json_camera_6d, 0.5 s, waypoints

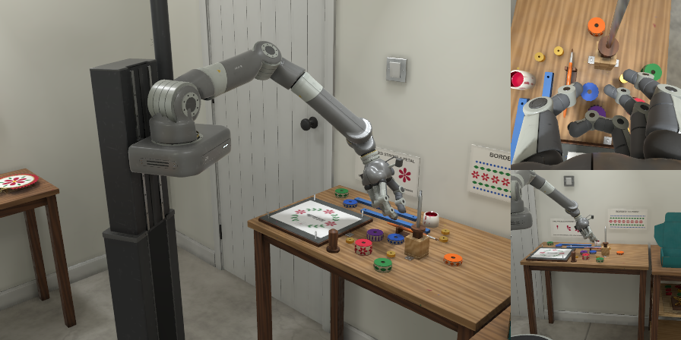R 454 131 1818, 41 91 -7, -70 26 -67, 37, tips 0 -36 176, 30 55 178, 0 25 177, -30 -25 119. Base. Camera 853, -3 -94 -33
{"arm": {"position": [0.454, 0.131, 1.818], "rotation": [0.589, -0.326, -0.740, -0.697, 0.259, -0.669], "gripper": 0.037, "thumb": [0.000, -0.036, 0.176], "index": [0.030, 0.055, 0.178], "middle": [0.000, 0.025, 0.177], "ring": [-0.030, -0.025, 0.119]}, "base": [0.000, 0.000, 0.000]}

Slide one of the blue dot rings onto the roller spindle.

{"arm": {"position": [0.455, 0.118, 1.810], "rotation": [0.606, -0.332, -0.723, -0.677, 0.262, -0.688], "gripper": 0.044, "thumb": [0.000, -0.039, 0.176], "index": [0.030, 0.055, 0.178], "middle": [0.000, 0.029, 0.178], "ring": [-0.030, -0.025, 0.119]}, "base": [0.000, 0.000, 0.000]}
